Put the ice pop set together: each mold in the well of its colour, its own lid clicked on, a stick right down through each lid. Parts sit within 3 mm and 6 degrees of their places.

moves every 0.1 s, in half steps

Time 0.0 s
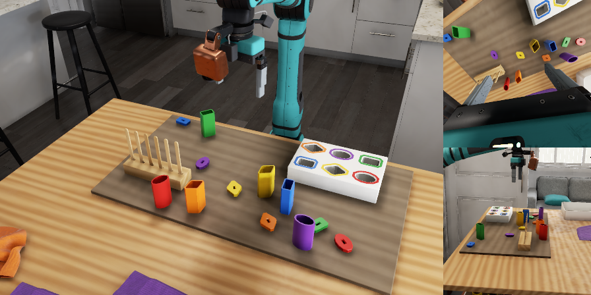C537 R508623469500600500578500438110

R501498503
R494492499
R484484497500502500500
R461492488500506500500
R435508477500510500460
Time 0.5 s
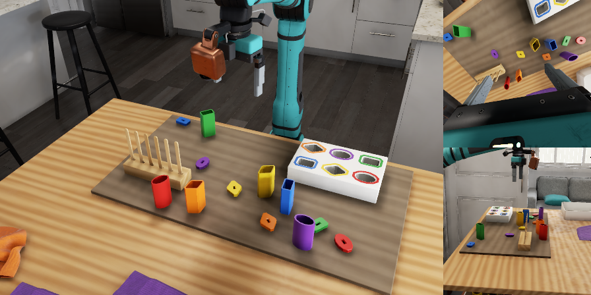C537 R506622469500600500578500437110

R414536467500512500460
R397556461500514500460
R391572460500514500476
R389582459499514502500
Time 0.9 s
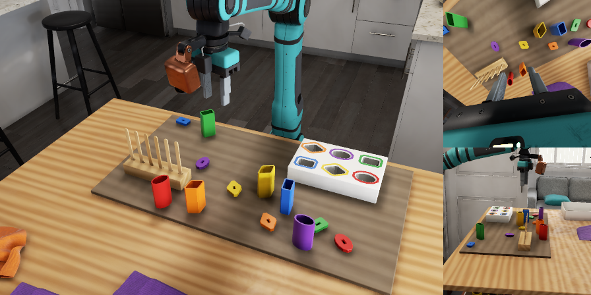C537 R492628463500600500573500432046

R392590461499514502500
R394594461499514502500
R398598463499514502500
R402600463499514502500
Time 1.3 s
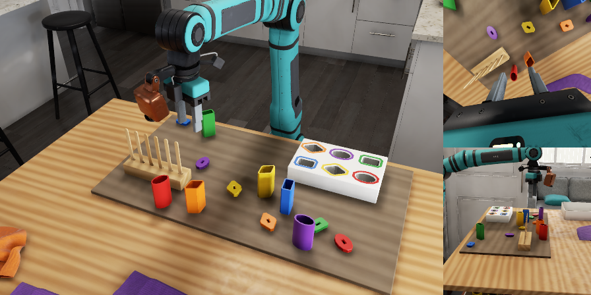C537 R476642457500600500568500427046

R406606465500514500500
R411610468500512500500
R420608472500510500500
R435600477499508502500
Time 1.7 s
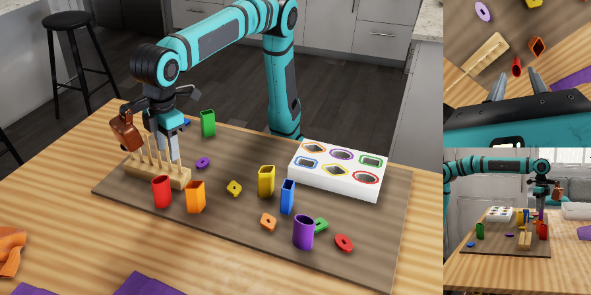C537 R463657452501600500563500423046

R454584484499506502500
R473564491
R487542496
R496526498
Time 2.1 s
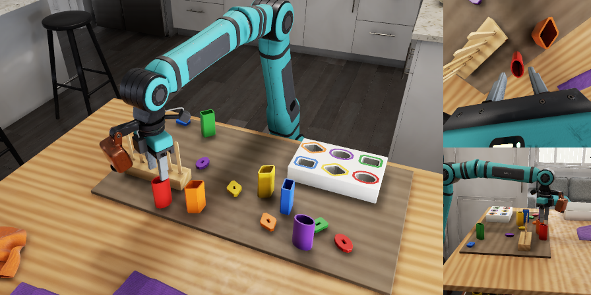C537 R456671449500600500561500421046

hold
R502506501
hold
hold
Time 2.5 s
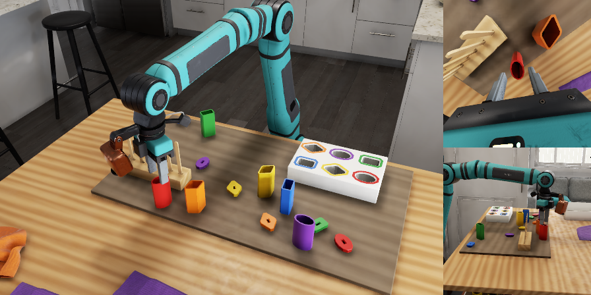C537 R456673449500600500561500421046

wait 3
R501496503
hold
R500494504
hold
R501496503
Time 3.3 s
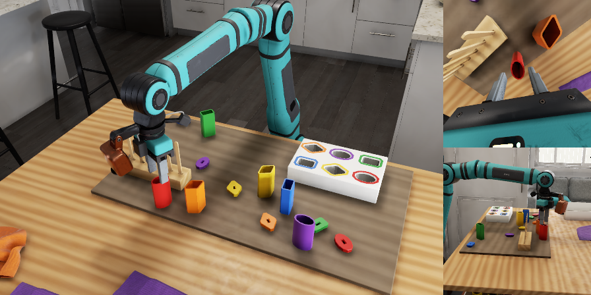C537 R456672450500600500561500421046

hold
hold
R504516502500504500500
R505534503500508500500
R505546503
